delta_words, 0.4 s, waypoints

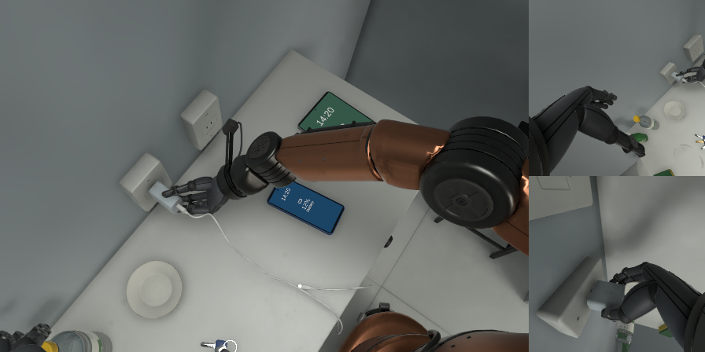R -158 729 242, -99 4 -12, 6 99 -14, 37, tips 5 11 104, 21 60 106, 6 63 106, -9 32 49. L -141 368 -26, 0 100 0, 81 0 -59, 81, tips 13 10 103, 18 -89 104, 3 -89 105, -11 -90 102. Camera 865, 1 93 36, 100 -1 0

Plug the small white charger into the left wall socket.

R left 10 up 6 away 8 cw 1 close 15t510539488i497478493m499478492r500500500 L left 2 down 1 away 1 tipaway 0
